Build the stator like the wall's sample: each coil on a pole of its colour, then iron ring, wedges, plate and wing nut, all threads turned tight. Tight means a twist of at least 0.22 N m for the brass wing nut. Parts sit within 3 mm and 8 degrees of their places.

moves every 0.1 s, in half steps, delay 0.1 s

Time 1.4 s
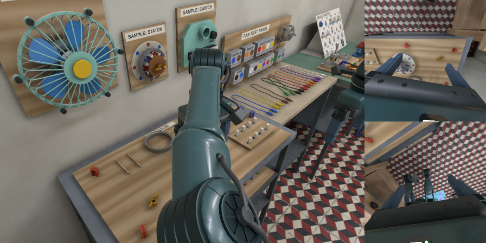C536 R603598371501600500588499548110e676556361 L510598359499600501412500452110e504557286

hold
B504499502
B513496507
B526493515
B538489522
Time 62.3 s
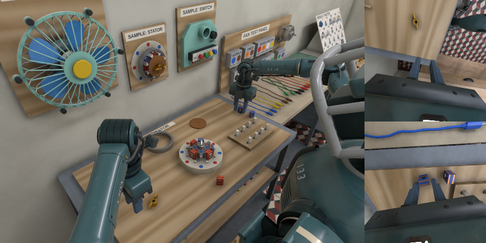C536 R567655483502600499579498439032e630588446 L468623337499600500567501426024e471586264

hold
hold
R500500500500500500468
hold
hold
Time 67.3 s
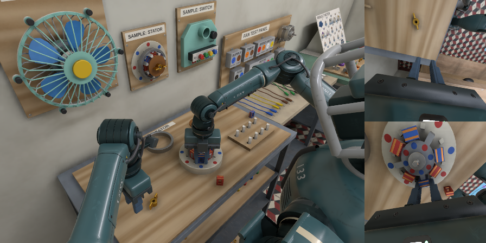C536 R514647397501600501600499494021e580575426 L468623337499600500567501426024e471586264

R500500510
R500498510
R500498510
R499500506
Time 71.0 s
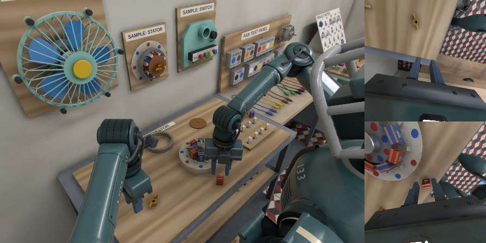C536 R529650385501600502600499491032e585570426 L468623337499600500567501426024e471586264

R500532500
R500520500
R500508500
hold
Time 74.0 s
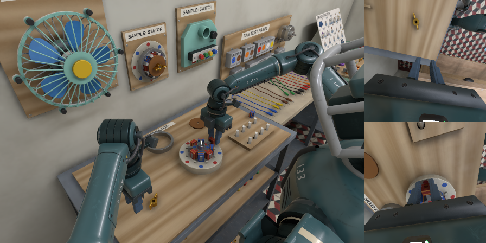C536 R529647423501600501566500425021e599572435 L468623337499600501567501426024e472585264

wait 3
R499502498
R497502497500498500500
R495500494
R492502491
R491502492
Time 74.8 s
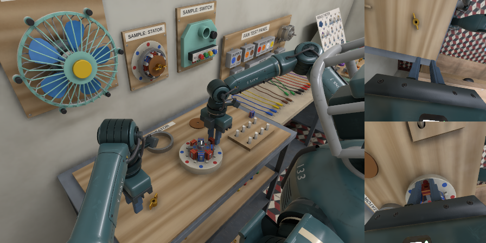C536 R528647422501600501566500425021e598572435 L468623337499600500567501426024e472585264

R491502492
R491502492
R491502492
R492502491
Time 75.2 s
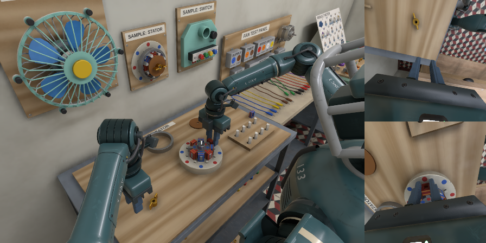C536 R527647421501600501566499425021e596572434 L468623337499600500567501426024e472585264

R492502491
R491502492
R492502493
hold
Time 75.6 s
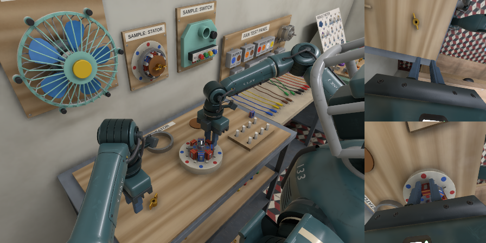C536 R525647419501600501566499425021e594572433 L468623337499600500567501426024e472585264

hold
R499502498
hold
hold
R500500500
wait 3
R500500500500500500510
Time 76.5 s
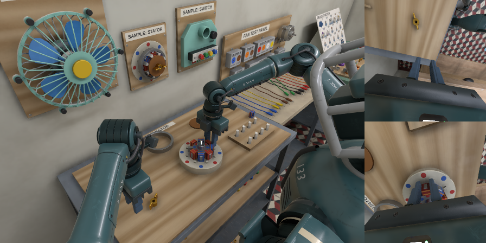C536 R525647419501600501566500425022e595572433 L468623337499600500567501426024e472585264

R500500500500500500503
hold
hold
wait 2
R499492498
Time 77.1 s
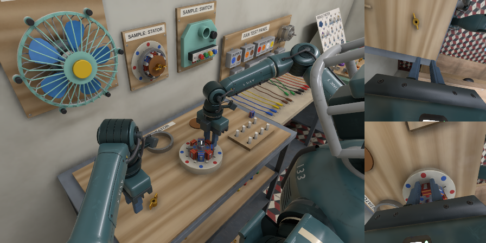C536 R525647419501600501566500425024e595572433 L468623337499600500567501426024e472585264

R499480498
R501468502
R506462508500506500500
R518472522500516500500
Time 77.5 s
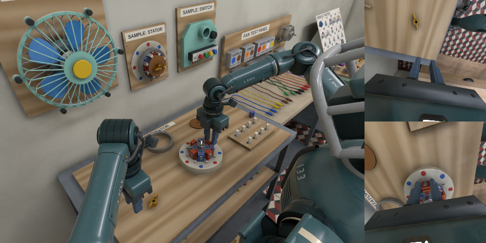C536 R525642419501600501566500425024e596570433 L468623337499600500567501426024e472585264

R530488537500528500500
R546500553500540500500
R559504566500550500500
R566506575500558500500e567496516
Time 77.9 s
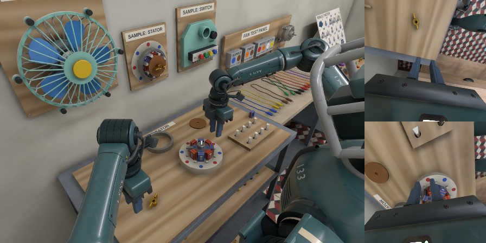C536 R535640431501600500540500409024e607569436 L468623337499600501567501426024e472585264

R570508580499562498500e566496511
R571506581499562498500e568512517
R570506580502562499500e569528521
R571506581502562499500e569540521
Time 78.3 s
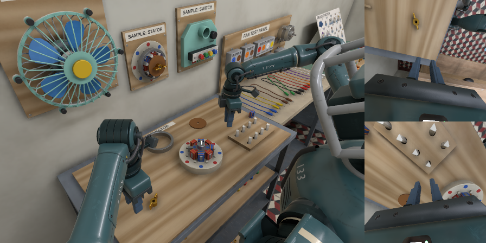C536 R549641446501600499499499400024e623572440 L468623337499600501567501426024e472585264

R571506581500562500500e564536515 L500500500
R570506580500562500500e558536512
R569506578502562499500e553530506
R565506574502556499500
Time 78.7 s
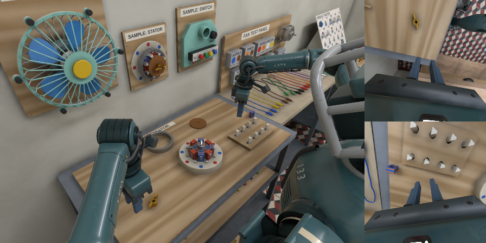C536 R566643466501600499448500415024e636579443 L468623337499600501567501426024e472585264

R557506567502550499500
R543506550502538499500e524526504
R529510533500526500500e518524503
R515514519500514500500
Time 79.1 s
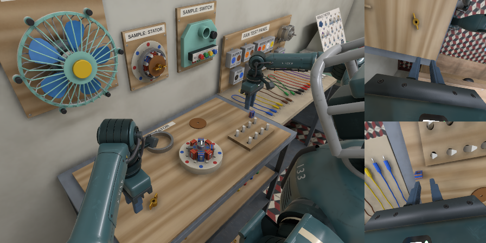C536 R576644476501600499426500433024e642584443 L468623337499600501567501426024e472585264

R505516506
R501512502
hold
hold
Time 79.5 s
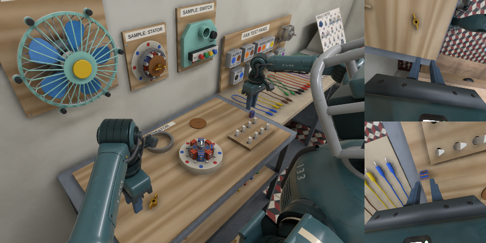C536 R577647478501600499423500436024e642585444 L468623337499600500567501426024e472585264

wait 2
R500506500500502500508
R502516499
R502528499
R502534499500502500500
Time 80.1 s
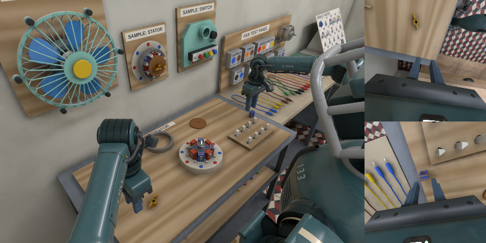C536 R577649478501600499423501437032e642586444 L468623337499600500567501426024e472585264

R502530499
R500520500
hold
hold
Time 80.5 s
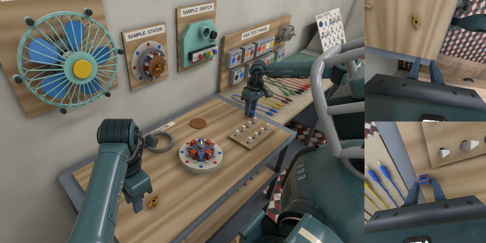C536 R578655478501600499422501437032e642588444 L468623337499600500567501426024e472585264

hold
R500500500500500500468
hold
hold
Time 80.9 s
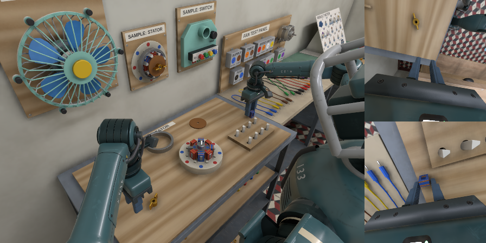C536 R578655478501600499422501437022e642588444 L468623337499600500567501426024e472585264

hold
hold
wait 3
R500488500
R497474500
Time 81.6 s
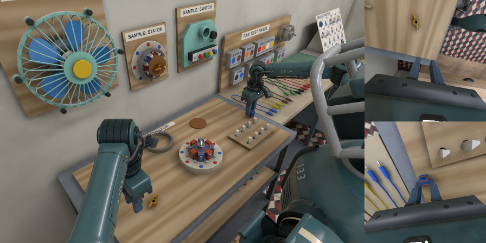C536 R578654478501600499422501437021e642588444 L468623337499600500567501426024e472585264

R496450498
R492428493500498500500
R479420484500492500500e487466493
R462424469500488500500e474460493
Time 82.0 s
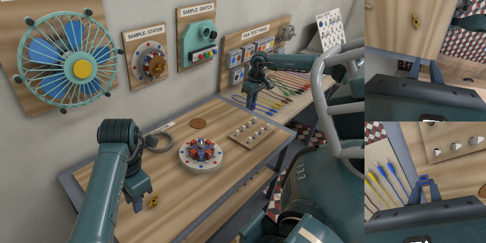C536 R574638475501600500425500434021e641583443 L468623337499600500567501426024e472585264

R441440453500484500500
R425462440499478498500
R415484430499474498500
R411498425500474500500
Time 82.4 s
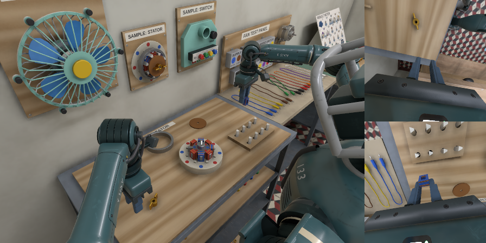C536 R560631464502600500435501424021e630576442 L468623337499600500567501426024e472585264

R411504425500474500500
R411502425498474501500e424484489
R410502424498474501500
R411502425501474502500
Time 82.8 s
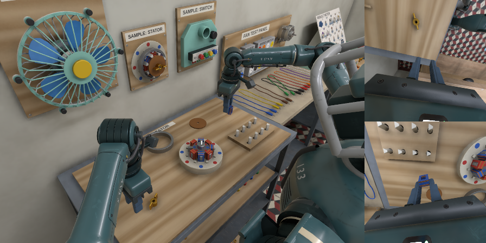C536 R540631447502600500452501413021e613573440 L468623337499600500567501426024e472585264

R411504425501474502500
R411502425498474501500
R411502425498474501500
R412504427500472500500
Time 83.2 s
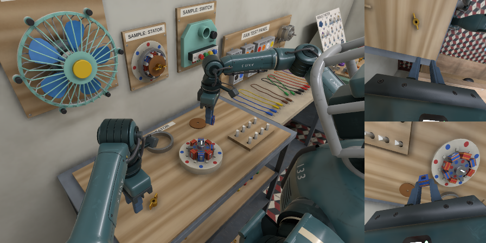C536 R520632431502600500470501405021e593574434 L468623337499600500567501426024e472585264

R412504427501474502500
R415506430501476502500e418510443
R429520441500478500500e433518449
R448538455498484501500e448526465
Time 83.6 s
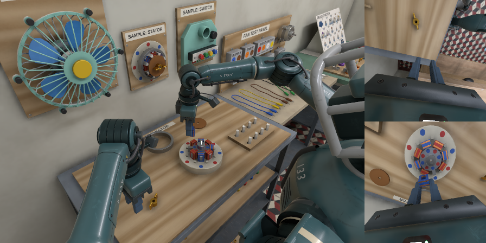C536 R502634415502600501489501401021e575578422 L468623337499600500567501426024e472585264

R469554474500490503500
R484560487
R496548495
R500530500500500500500
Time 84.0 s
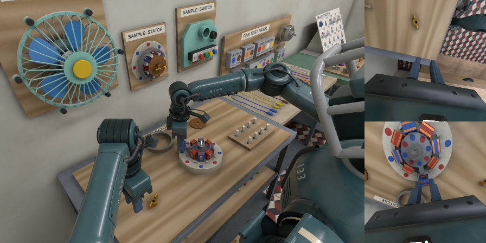C536 R497646412501600501494501400021e570583420 L468623337499600500567501426024e472585264

R501514502
R500504500
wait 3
R503502500
R506502501
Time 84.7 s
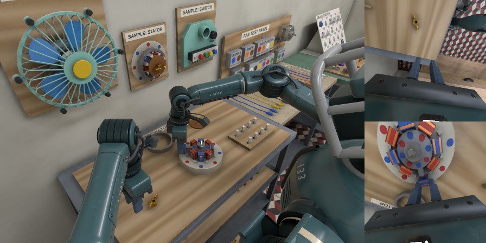C536 R497647412501600501494501400021e570584421 L468623337499600500567501426024e472585264

R508500501499498498500
R511500501
R511500501
R510500500
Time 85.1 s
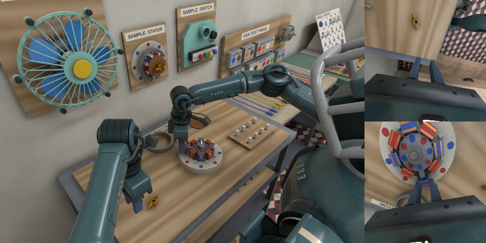C536 R499647412502600500495500400021e572584422 L468623337499600500567501426024e472585264

R510500500
R510500500
R510500500
R510500500
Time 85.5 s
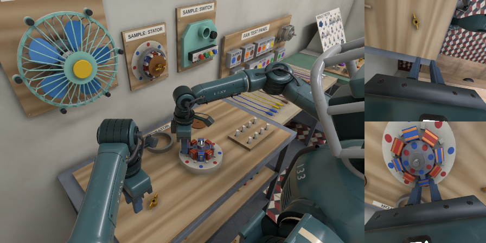C536 R502647412502600500495500400021e574583424 L468623337499600500567501426024e472585264

R510500500
R508500501
R504500499
hold
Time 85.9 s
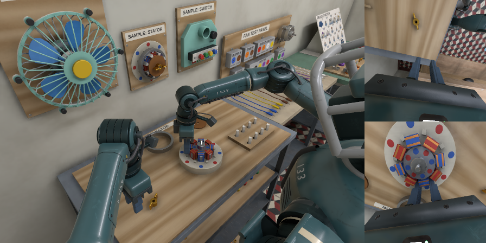C536 R503647412501600500495500400021e575582425 L468623337499600500567501426024e472585264

hold
hold
R500500500500500500510
R500500500500500500503
hold
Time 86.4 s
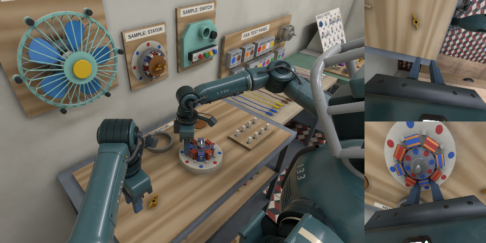C536 R503647412501600500495500400024e575582425 L468623337499600500567501426024e472585264

hold
hold
hold
R500488500 L500502510500492500506
R500474500 L502506524500480500500
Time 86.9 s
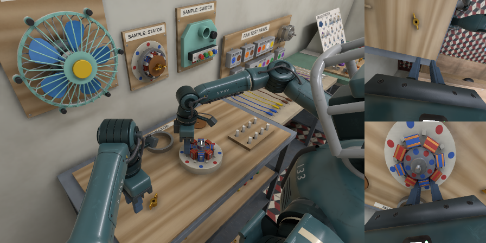C536 R503646412501600500495500400024e575582425 L468623338499600501569501428029e471585265

R501456502 L503512549500460500500
R503446503500498500500 L505516570500442500500
R510454510500486503500 L508520589500426500500
R522470521501472507500 L509522603500414500500e497458601
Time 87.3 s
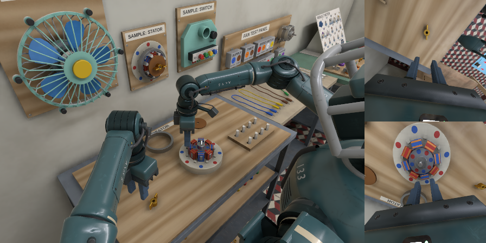C536 R504636412500600500499500400024e578577425 L469627353499600500593501462030e469579278

R535480534499456511500 L510524611500408500500e504458610
R545482543496442514500 L509524613500406500500
R552482548494432515500 L509524613501406502500
R557484549493428516500 L509524613501406502500
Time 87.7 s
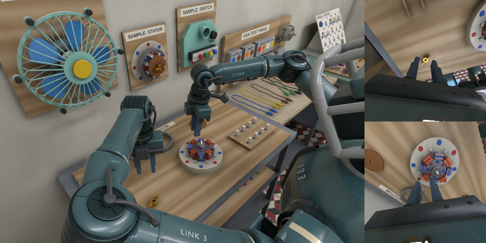C536 R513632421491600496540500408024e592578435 L471632377499600499595501531030e471572303

R560484549490428516500 L508524612501406502500
R558486546486430514500e572526535 L509524613501404502500e538502613
R541496528477442519500 L508524612501406502500e545510613
R526508510466456525500 L507524613501406502500e552526612
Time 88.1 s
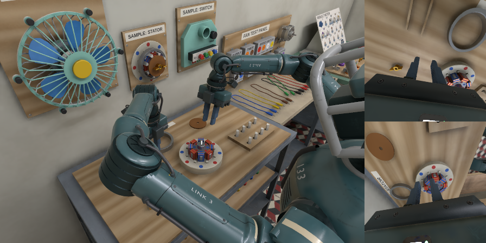C536 R525629430484596477580499440024e608585443 L473637402499600499550501586030e479573329

R504524489456474531500 L507522607503410500500e557536608
R489534473445490534500 L508520599503418500500
R484534467444498533500 L505518579501436502500
R485528471453500528500 L503516557501454502500
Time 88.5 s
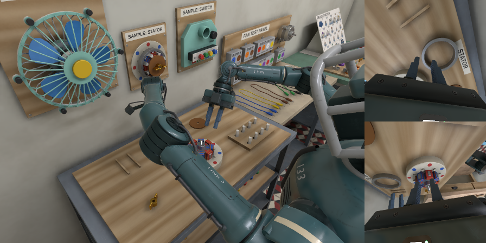C536 R524636425467573441587499450024e616602448 L474642423500600499492500600030e492583351

R489518480467502519500 L501518530501474502500
R493512488479502512500 L500520510500490500500
R495506494491500505500 L500512503
hold
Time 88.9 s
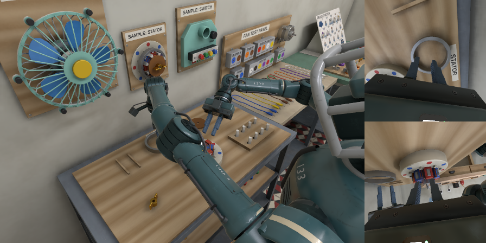C536 R522639422460558429587499450024e618611448 L475646428500600500480500598030e496588356

R500500500500500500500 L500500500501500502500
hold
hold
hold
R500500500500500500540 L499504498
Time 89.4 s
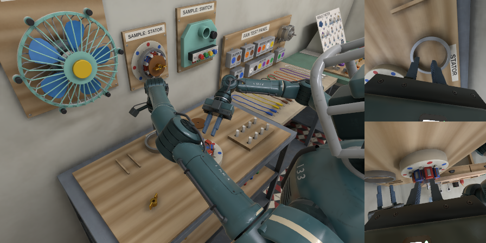C536 R523639422460558429587499450024e618611448 L475646428499600500480500598030e496588355

R500500500500500500540 L497514497
R500500500500500500540 L497526497
R500500500500500500540 L499532496499500498500
R500500500500500500540 L500526497
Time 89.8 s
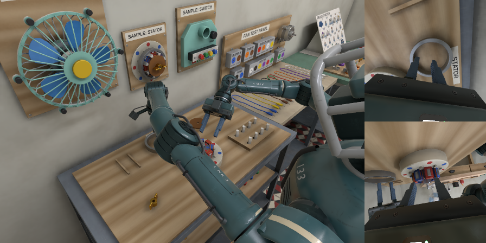C536 R523639422460558429587499450060e618611448 L474651427500600500480500598030e494589355

R500500500500500500540 L500518500e495514497
R500500500500500500540 Le496510498
R500500500500500500537
L500500500
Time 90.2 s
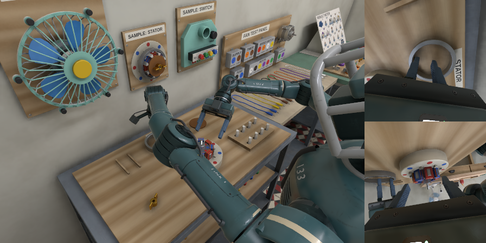C536 R523639422460558429587499450096e618611448 L474653427500600500480500598030e494591355

hold
L500500500500500500540
L500500500500500500540
L500500500500500500540
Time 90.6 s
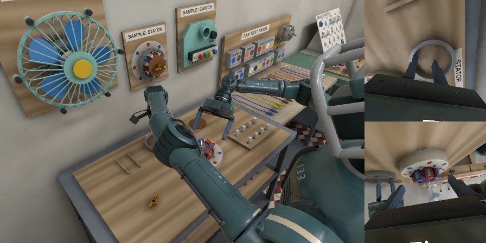C536 R523639422460558429587499450110e618611448 L474653427500600500480500598044e494591355

L500500500500500500534
L500500497
hold
hold
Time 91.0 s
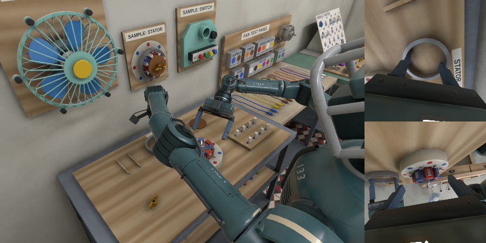C536 R523639422460558429587499450110e618611448 L474653427500600500480500598076e493591355

hold
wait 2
L500490500
L502476499
L509452492
